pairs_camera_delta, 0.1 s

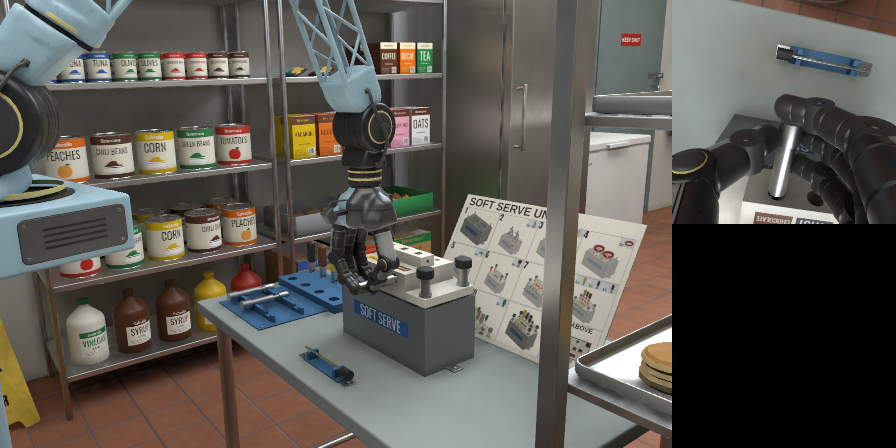R 56 103 1070, 3 97 23, -67 -15 72, 15, tips 0 -15 174, 30 1 173, 0 23 179, -30 17 178. Base. Camera 527, -3 -97 -23

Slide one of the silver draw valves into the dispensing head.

position x=-1 y=+4 z=-1 rotation rx=+1.0 ry=+0.9 rz=-1.6 grip=-14 thumb thumb_x=+0 thumb_y=+22 thumb_z=-11 index index_x=+0 index_y=+0 index_z=+0 middle middle_x=+0 middle_y=-21 middle_z=-8 ring ring_x=+0 ring_y=-18 ring_z=-7 | base forward=+0 left=+0 turn_left=+0.0
